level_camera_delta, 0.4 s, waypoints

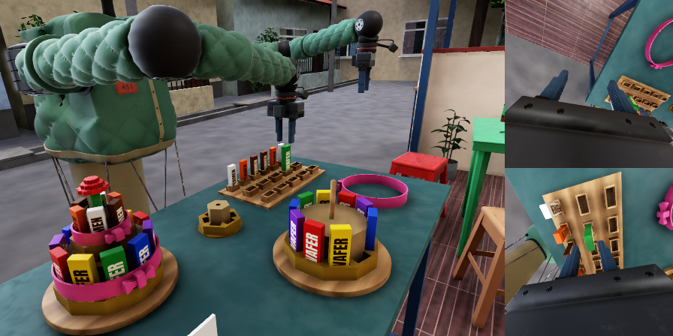R 98 258 984, -1 100 1, 79 1 -62, 34. L 394 124 1140, 0 100 0, -48 0 -88, 74. Base. Camera 391, -1 34 94, 100 4 0

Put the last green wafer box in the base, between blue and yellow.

R501533500499501499500 L500500500 B500500500
